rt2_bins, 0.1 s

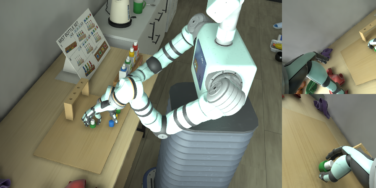R 524 -26 827, 0 0 -100, 100 10 0, 39, tips 12 13 104, 20 65 105, 5 65 105. L 455 215 1103, 0 0 -100, -100 0 0, 81, tips 13 10 103, 18 -89 104, 3 -89 105. Base. Camera 390 990 1926, -7 -75 -66, -100 2 7

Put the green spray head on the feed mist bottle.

0 128 128 128 128 128 128 130 128 128 128 128 128 128 128 128 128 128 128 128 128 128 128 0 128 128 128 128 128 128 128 128 128 128 128 128
